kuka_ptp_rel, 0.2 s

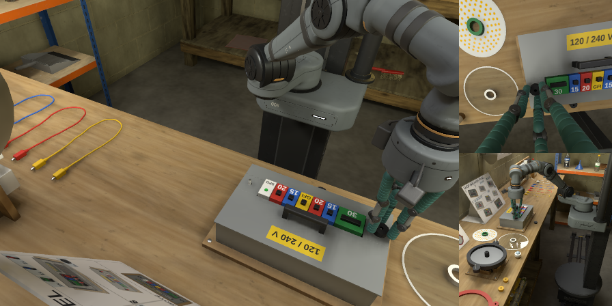R joints 14 -63 40 57 -31 100 164, 506 302 945, 0 0 -100, 56 -83 0, 24. Torso joints 661. Camera 933 198 1401, -68 -32 -66, -45 89 3

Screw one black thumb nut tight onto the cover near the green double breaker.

PTP_REL {A1 -0.20, A2 0.06, A3 -0.14, A4 0.00, A5 -0.09, A6 0.17, A7 0.17}
GRIP(13.8)
